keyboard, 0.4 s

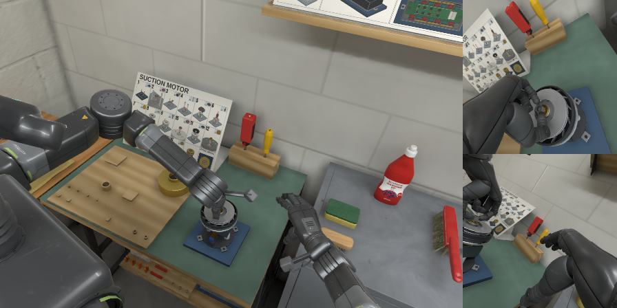R 196 716 578, -23 76 61, -15 -64 75, 96, tips 15 -12 123, 21 106 124, 4 106 125, -13 107 122, -28 104 102. L 11 737 621, 1 100 0, -11 0 -99, 10, tips 17 -29 107, 18 -65 108, 6 -43 74, -10 -40 66, -21 -39 59. Base. Camera 868, 4 64 77, 100 -7 0

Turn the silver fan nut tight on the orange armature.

L> q7
